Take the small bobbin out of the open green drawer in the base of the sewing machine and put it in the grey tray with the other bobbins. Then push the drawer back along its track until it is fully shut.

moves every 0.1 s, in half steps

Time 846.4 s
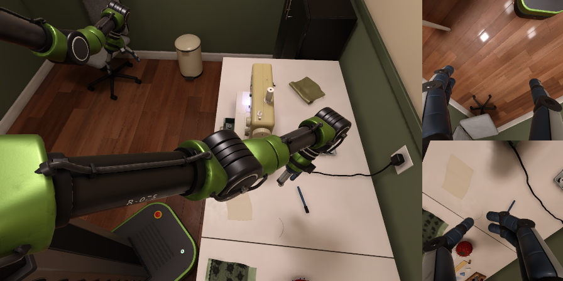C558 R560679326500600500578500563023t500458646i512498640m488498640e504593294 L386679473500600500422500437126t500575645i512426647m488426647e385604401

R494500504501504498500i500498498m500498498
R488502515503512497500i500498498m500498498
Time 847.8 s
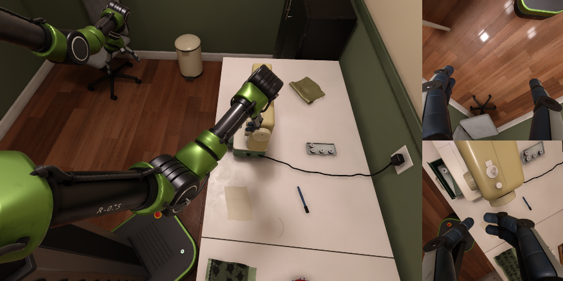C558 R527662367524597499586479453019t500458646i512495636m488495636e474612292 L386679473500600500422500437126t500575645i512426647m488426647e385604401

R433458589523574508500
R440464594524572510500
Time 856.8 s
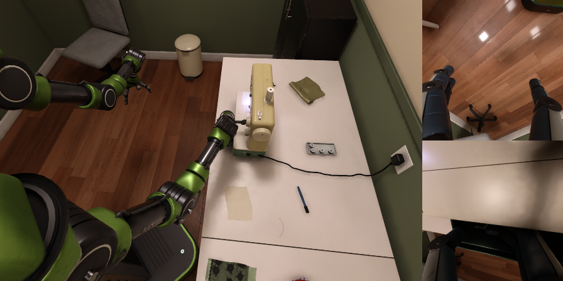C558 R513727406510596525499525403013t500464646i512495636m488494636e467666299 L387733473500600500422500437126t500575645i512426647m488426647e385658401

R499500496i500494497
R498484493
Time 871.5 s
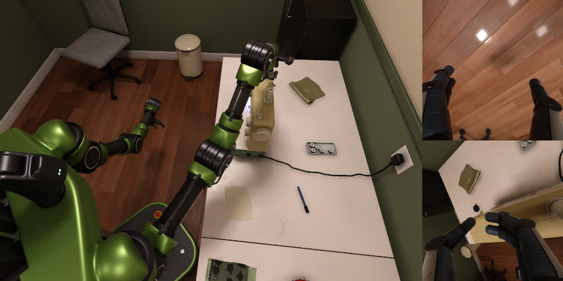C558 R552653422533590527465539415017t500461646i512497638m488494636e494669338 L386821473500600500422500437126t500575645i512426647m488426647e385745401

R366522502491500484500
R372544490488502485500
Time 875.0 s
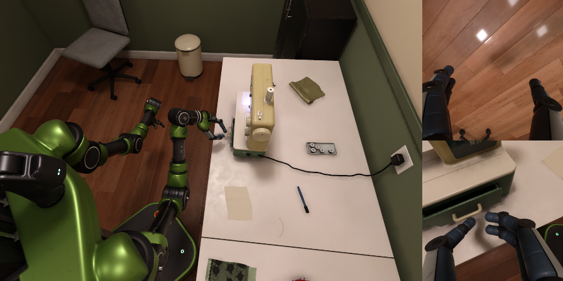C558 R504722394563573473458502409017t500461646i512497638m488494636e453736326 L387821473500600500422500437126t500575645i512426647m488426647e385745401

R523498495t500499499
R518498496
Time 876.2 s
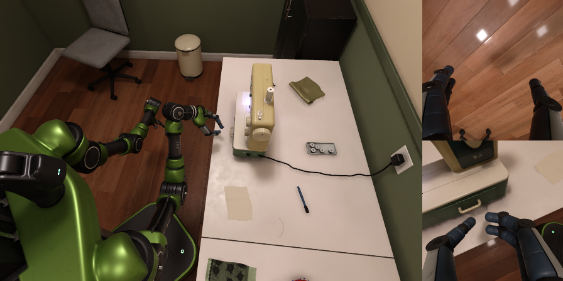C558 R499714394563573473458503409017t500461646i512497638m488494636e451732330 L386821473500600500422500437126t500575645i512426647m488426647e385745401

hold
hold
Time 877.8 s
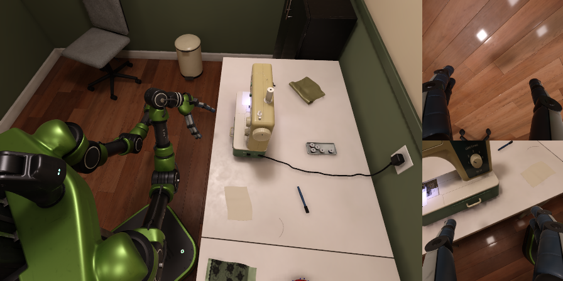C558 R486696396563573473458503409126t500425646i512573646m488573646e444720338 L386821473500600500422500437126t500575645i512426647m488426647e385745401

hold
hold
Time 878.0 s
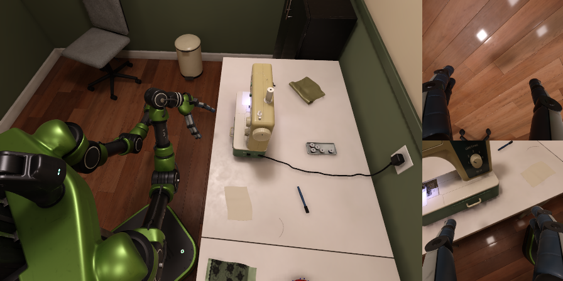C558 R486695396563573473458503409126t500425646i512574646m488573646e444720338 L386821473500600500422500437126t500575645i512426647m488426647e385745401

hold
hold
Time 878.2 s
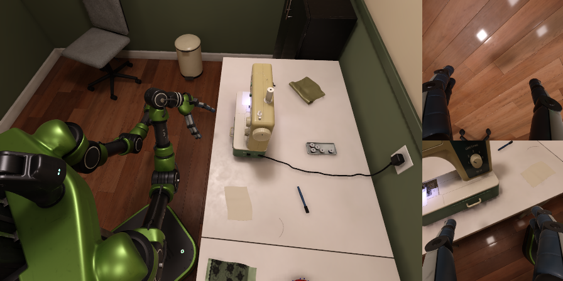C558 R486695396563573473458503409126t500425646i512574646m488573646e444720338 L386821473500600500422500437126t500575645i512426647m488426647e385745401

done
